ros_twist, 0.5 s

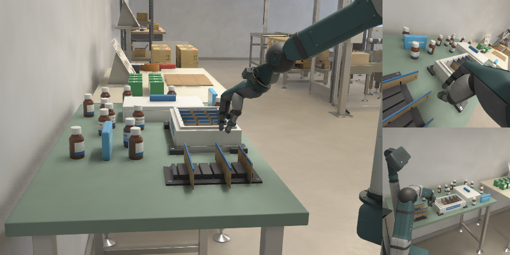R -58 598 95, -29 7 -95, 23 97 0, 3, tips 15 33 124, 15 60 126, 7 43 74. Base. Camera -953 -115 393, 71 66 -26, 69 -73 2

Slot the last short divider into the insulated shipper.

twist: {linear: {x: -0.001, y: 0.000, z: 0.000}, angular: {x: 0.00, y: 0.00, z: 0.00}}
gripper: {position: 0.003}
thumb: {thumb_x: 0.000, thumb_y: 0.000, thumb_z: 0.000}
index: {index_x: 0.000, index_y: 0.000, index_z: 0.000}
middle: {middle_x: 0.000, middle_y: 0.000, middle_z: 0.000}
cmd_vel: {linear: {x: 0.272, y: 0.037}, angular: {z: 0.559}}
